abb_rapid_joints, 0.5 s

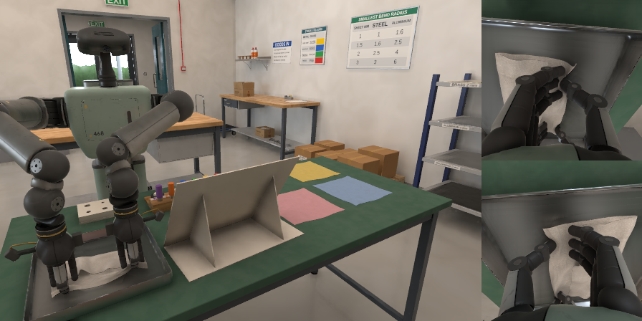R joints 100 14 -121 64 -71 24 -48, 630 -153 22, -8 0 -100, -99 -15 8, 19, tips 0 -18 144, 23 19 146, 0 19 147, -23 18 147. L joints 100 -1 -119 60 -69 23 -19, 625 12 33, 0 0 -100, 99 13 0, 0, tips 0 6 143, 23 -4 145, 0 -11 147, -23 -4 145. Torso joints 682. Base. Camera 1372 21 537, -88 36 -30, 38 92 0
T_ROB_R: MoveAbsJ [99.7,14.0,-121.1,64.2,-70.7,23.8,-47.8], vmax, fine, tool0;
T_ROB_R: g_MoveTo 19.2;
T_ROB_R: Set_thumb [0.0,-18.1,143.9];
T_ROB_R: Set_index [23.0,19.1,146.4];
T_ROB_R: Set_middle [0.0,18.7,146.9];
T_ROB_R: Set_ring [-23.0,18.4,146.5];
T_ROB_L: MoveAbsJ [100.0,-1.2,-119.2,60.2,-68.7,22.9,-19.4], vmax, fine, tool0;
T_ROB_L: g_MoveTo 0.0;
T_ROB_L: Set_thumb [0.0,6.1,143.5];
T_ROB_L: Set_index [23.0,-4.0,144.9];
T_ROB_L: Set_middle [0.0,-10.9,147.4];
T_ROB_L: Set_ring [-23.0,-4.0,144.6];
Set_torso [681.7];
Set_base [0.0,0.0,0.0];

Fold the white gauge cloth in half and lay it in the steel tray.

T_ROB_R: MoveAbsJ [99.6,13.9,-121.2,64.1,-70.6,23.9,-47.9], vmax, fine, tool0;
T_ROB_R: g_MoveTo 0.0;
T_ROB_R: Set_thumb [0.0,-0.7,137.6];
T_ROB_R: Set_index [23.0,7.2,143.3];
T_ROB_R: Set_middle [0.0,6.0,143.1];
T_ROB_R: Set_ring [-23.0,6.9,143.0];
T_ROB_L: MoveAbsJ [100.1,-1.2,-119.2,60.4,-68.7,22.8,-19.3], vmax, fine, tool0;
T_ROB_L: Set_thumb [0.0,0.4,141.1];
T_ROB_L: Set_index [23.0,-4.7,144.9];
T_ROB_L: Set_middle [0.0,-4.0,144.4];
T_ROB_L: Set_ring [-23.0,-3.4,144.3];
